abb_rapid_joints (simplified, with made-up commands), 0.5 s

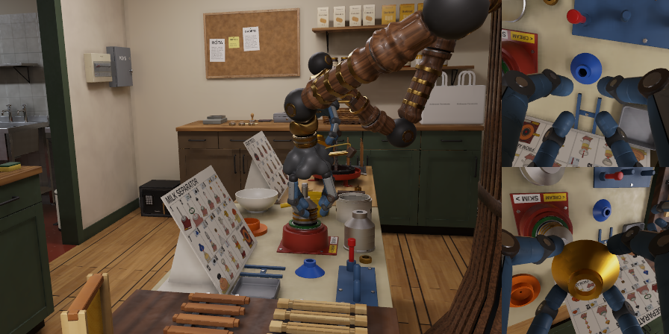R joints 6 15 -32 121 37 -115 2, 511 73 1112, -1 47 -88, 70 64 33, 73, tips 0 -46 179, 47 0 178, -1 46 178, -46 -1 178. L joints 77 81 -120 112 85 -61 -3, 497 370 987, -8 -25 -96, -79 61 -9, 46, tips 0 33 179, 32 0 179, 0 -33 179, -32 0 179. Torso joints 553. Base. Camera 382 1612 1337, 22 -96 -19, -98 -22 -3
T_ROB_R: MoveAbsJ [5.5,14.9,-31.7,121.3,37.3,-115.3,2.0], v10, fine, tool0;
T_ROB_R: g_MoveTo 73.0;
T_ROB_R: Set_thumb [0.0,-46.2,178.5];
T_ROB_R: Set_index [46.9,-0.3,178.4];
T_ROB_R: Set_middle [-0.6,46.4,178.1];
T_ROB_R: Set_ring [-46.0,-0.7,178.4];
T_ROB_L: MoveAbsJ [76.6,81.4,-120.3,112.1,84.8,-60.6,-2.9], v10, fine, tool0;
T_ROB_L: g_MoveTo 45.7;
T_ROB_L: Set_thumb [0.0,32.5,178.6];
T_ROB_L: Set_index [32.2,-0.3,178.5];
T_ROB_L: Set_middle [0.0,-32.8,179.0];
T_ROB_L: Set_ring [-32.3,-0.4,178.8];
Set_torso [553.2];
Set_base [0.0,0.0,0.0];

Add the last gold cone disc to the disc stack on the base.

T_ROB_R: MoveAbsJ [13.5,31.4,-57.9,111.5,39.0,-115.6,17.0], v300, fine, tool0;
T_ROB_R: g_MoveTo 58.4;
T_ROB_R: Set_thumb [0.0,-40.9,176.6];
T_ROB_R: Set_index [38.9,-0.4,176.3];
T_ROB_R: Set_middle [-0.8,39.8,176.1];
T_ROB_R: Set_ring [-37.7,-1.2,176.0];
T_ROB_L: MoveAbsJ [73.0,82.8,-125.7,111.9,68.3,-60.4,3.4], v150, fine, tool0;
T_ROB_L: g_MoveTo 45.6;
T_ROB_L: Set_thumb [0.0,32.9,178.7];
T_ROB_L: Set_index [32.5,-0.3,178.6];
T_ROB_L: Set_middle [0.0,-33.2,178.7];
T_ROB_L: Set_ring [-32.6,-0.4,178.9];
Set_base [0.1,0.1,0.0];
